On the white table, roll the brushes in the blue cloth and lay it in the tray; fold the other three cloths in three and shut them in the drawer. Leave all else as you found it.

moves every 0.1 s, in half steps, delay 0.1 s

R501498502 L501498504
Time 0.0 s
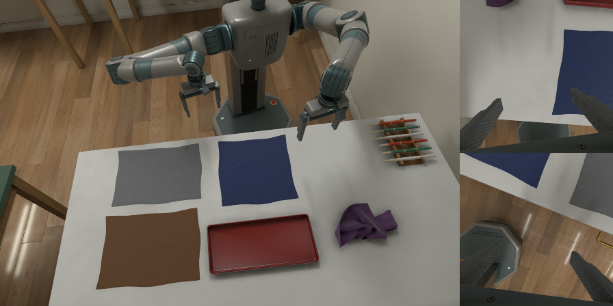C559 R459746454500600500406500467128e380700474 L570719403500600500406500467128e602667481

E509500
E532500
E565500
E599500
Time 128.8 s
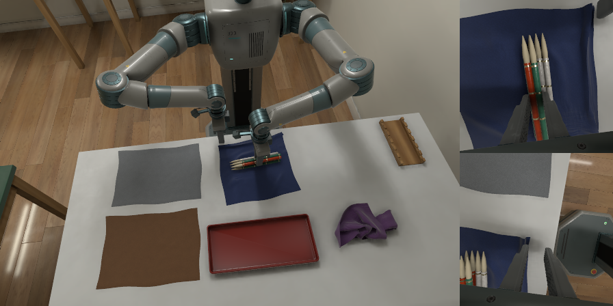C559 R479758425500600500490500599029e396670420 L517761399500600500479500598023e595671426

hold
L500500511
hold
hold
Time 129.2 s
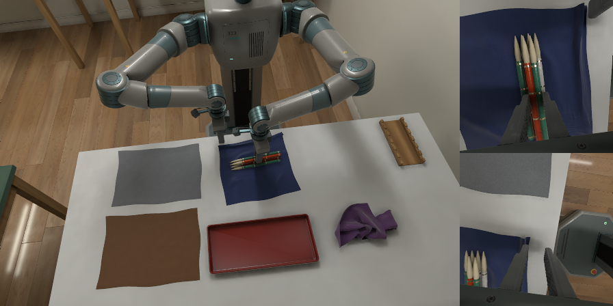C559 R479758425500600500490500599029e396670420 L517761401500600500479500598023e596671426

L501498503
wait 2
L501500503
L501502503
L501504503
L501506503
hold
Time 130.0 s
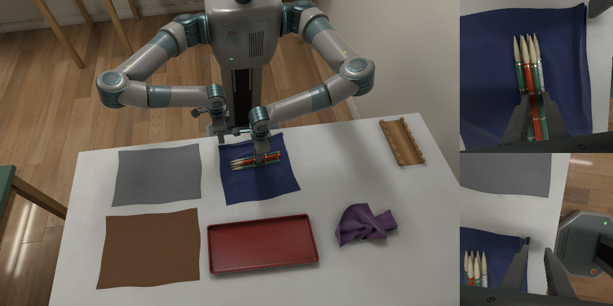C559 R479758425500600500490500599029e397670420 L517762401500600500479500598023e595671426

L502504501
hold
hold
L501498503
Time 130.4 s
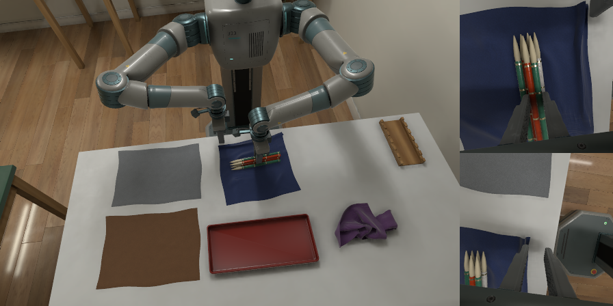C559 R479758425500600500490500599029e397670420 L517762401500600500479500598023e595672426

hold
hold
L501498503500500500510
hold
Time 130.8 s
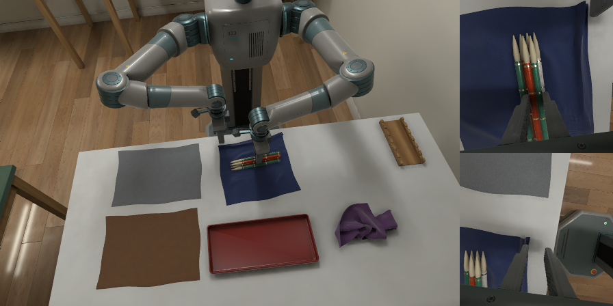C559 R479758425500600500490500599029e397670420 L517762401500600500479500598024e595672426

hold
hold
hold
hold
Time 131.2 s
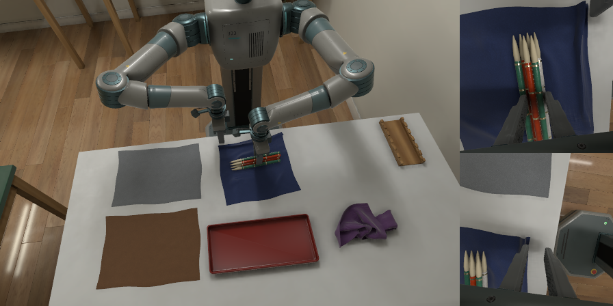C559 R479758425500600500490500599029e397670420 L517762401500600500479500598033e595672426

hold
L501498503500500500496
hold
hold
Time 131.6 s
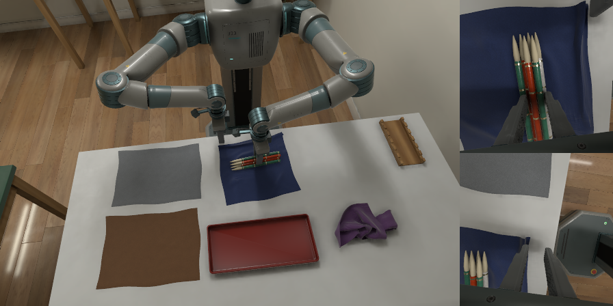C559 R479758425500600500490500599029e397670420 L517762401500600500479500598033e595672426

hold
hold
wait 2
L499490502
L501484503
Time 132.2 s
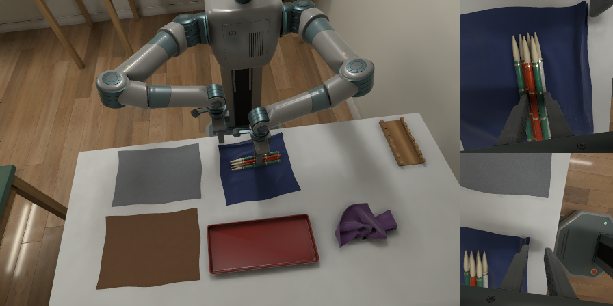C559 R479758425500600500490500599029e396670420 L517762401500600500479500598029e595672426

L501474503
L501470503
L501468503
L503470503
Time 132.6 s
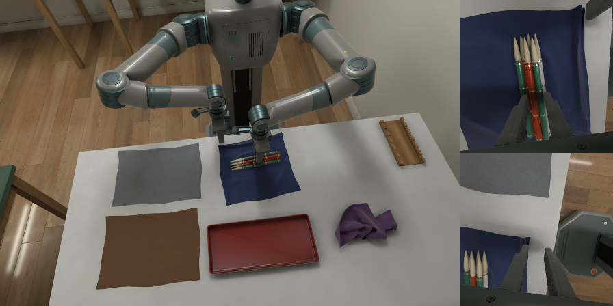C559 R479758425500600500490500599029e396670420 L517759401500600500479500598029e596670426

L509472510500496500500
L517474516500490500500
L530476527500480500500
L543478537500472500500e544476520
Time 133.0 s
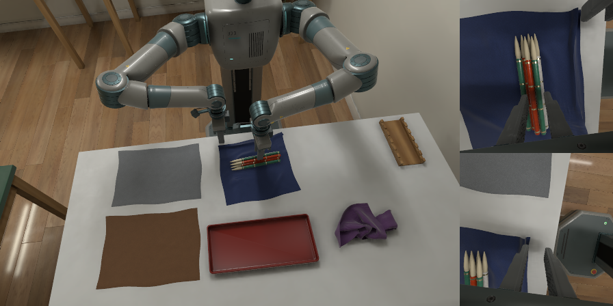C559 R479758425500600500490500599029e396670420 L519754403500600500475500597029e598667428

L555478546500464500500
L563480553500460500500
L564482556500460500500
L563484553500460500500
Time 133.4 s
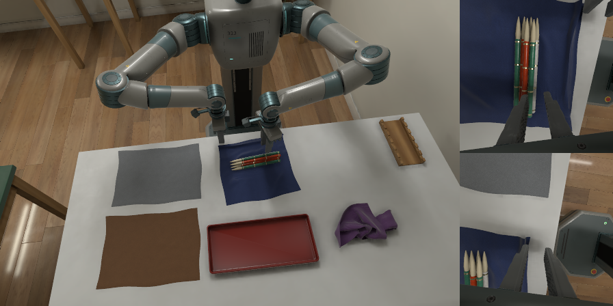C559 R479758425500600500490500599029e396670420 L528751410500600500455500590029e608663432

L555486546500466500500
L544488539502472501500
L528492526
hold
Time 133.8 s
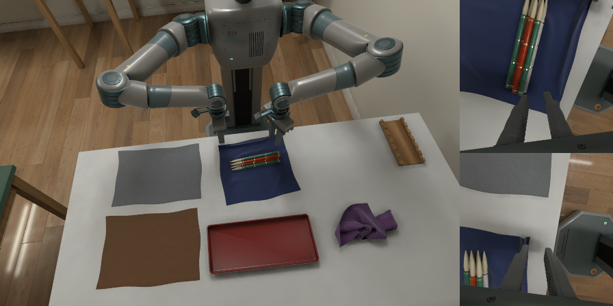C559 R479758425500600500490500599029e396670420 L536749417499600500441500581029e616661437

L506498507501496498500
hold
hold
hold
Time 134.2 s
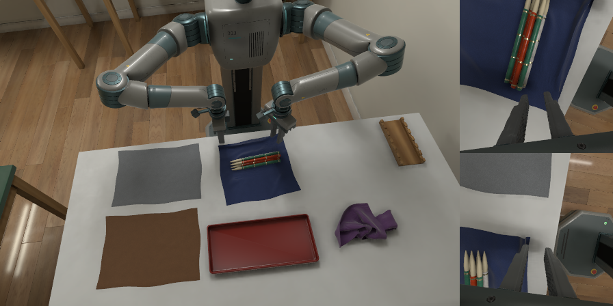C559 R479758425500600500490500599029e397670420 L537749417500600500440500580029e616661437

R499498502500494500500 L500500504500496500500
R500498500500486500500 L501502507500490500500
R500500500500478500500e504496500 L503502510500486500500
R500500500499474502500 L502504512500482500500
R502500501499470502500 L504504512500480500500e499494502
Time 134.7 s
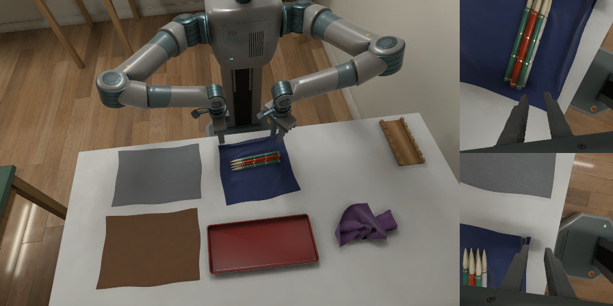C559 R479758424500600500482500598029e397670420 L537750418500600500436500577029e617661437

R503498499500466500500 L503506514500478500497e502498501
R501500498500464500500 L503506514500476500500e504498501
R501500498500462500497 L502506516500474500500
R500500500500460500500 L504506517500472500500
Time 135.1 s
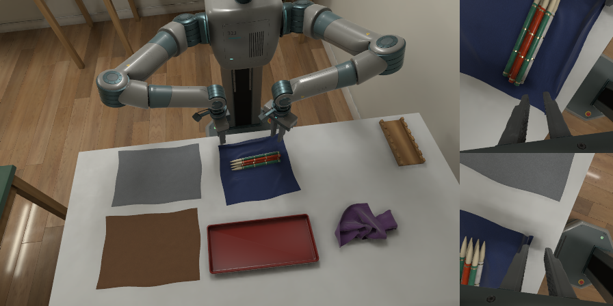C559 R479758424500600500466500594029e397669420 L537751420500600500428500569026e617660438

R502500501500458500500 L506506517500470500500
R503500499500456500500 L506508517500470500500
R503500499500454500500 L506508517500470500500
R501498498500452500500 L503508519500468500500
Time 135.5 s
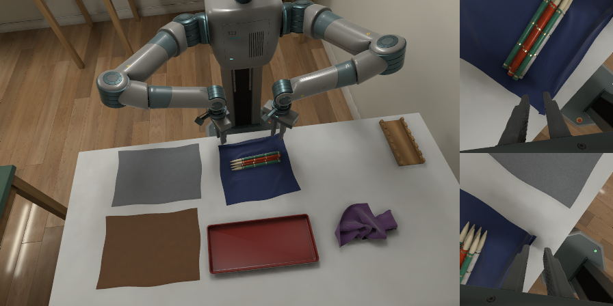C559 R479758424500600500443500582026e397670419 L538752422500600500417500555026e618660438

R501498498500452500500 L503508519500468500500
R501498498500452500500e503498499 L503508520500468500500
R501500498500452500497 L505510519500468500497
R503500499500452500500 L505510519500466500500
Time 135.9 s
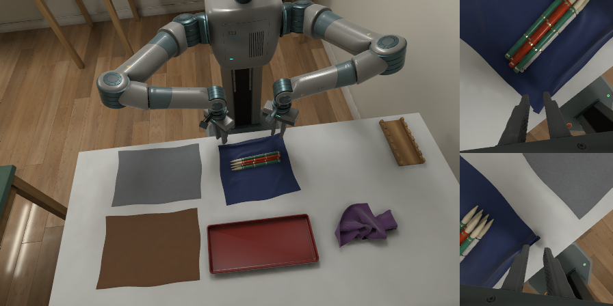C559 R479758423500600500424500565025e397670419 L538754425500600500408500540026e618661438

R503500499500452500500 L505510519500466500500
R503500499500452500500 L505508519500466500500
R501500498498452499500 L505508519500468500500e506500502
R501500498498454499500 L505508519500470500500e506500502
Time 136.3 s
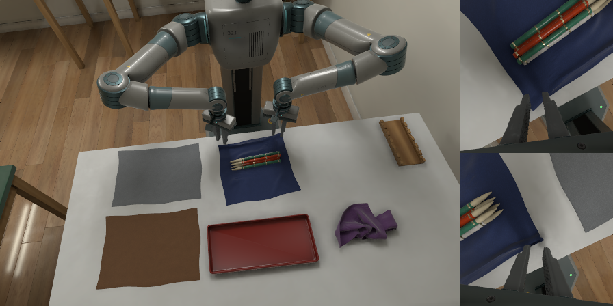C559 R479759422500600500409500542023e397671419 L539756428500600500402500522023e619661439

R501500498500454500500 L503508519500470500500e504500501
R501500498500456500500 L504506517500470500500
R503500499500458500500e507494499 L504506517500472500500
R503498499500460500500 L504506517500472500500
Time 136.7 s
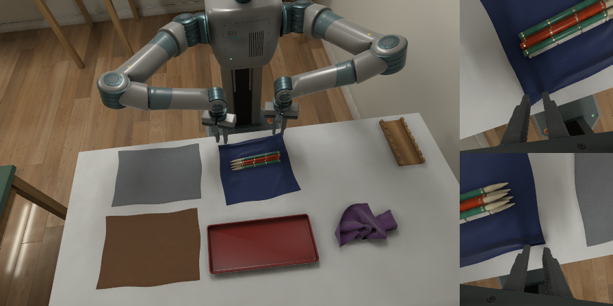C559 R479759422500600500402500518023e397671419 L540757430500600500400500505023e619661439

R503498499500462500497 L504506517500474500500
R500498500500466500497 L503506514500476500500
R500500500500468500500 L504506512500478500497
R500500500500472500500 L502506512500480500497
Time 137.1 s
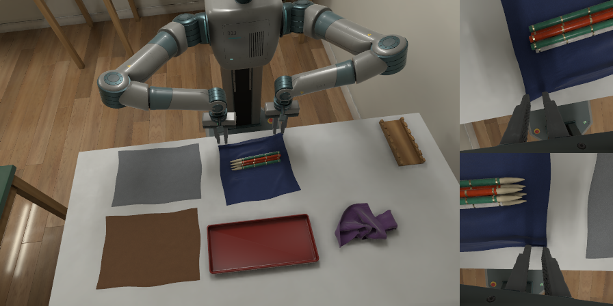C559 R480759421500600500400500497020e398670419 L540758432500600500400500491023e620662439

R500500500500474500500 L502504512500482500500
R500498500500478500500 L503504510499486502500
R500498500500482500500 L503502510499488502500
hold
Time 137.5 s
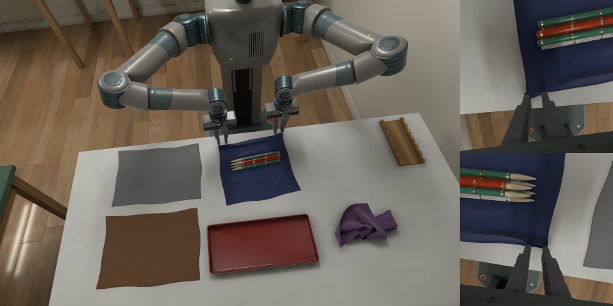C559 R480759421500600500401500483020e398671419 L541759434500600500402500481020e620662439

R501498503499494502500
hold
hold
hold
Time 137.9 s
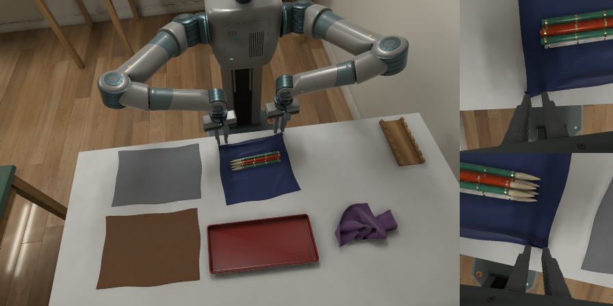C559 R480759421499600500402500479020e398670419 L541759434499600500402499479020e621663439

hold
hold
L497498501
hold
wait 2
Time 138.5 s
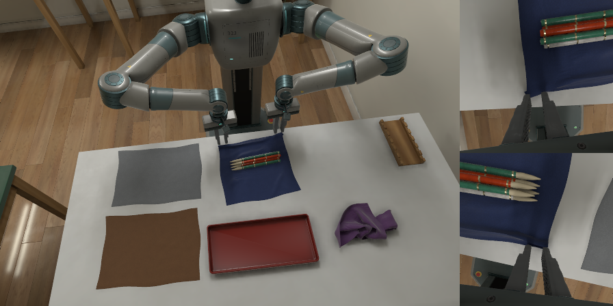C559 R480759421499600500402499479020e398670419 L541759434499600500402499479020e620662439

hold
R499504502 L501504503
R497510501 L501510503
R497518501 L499518502
R496522500 L499522502
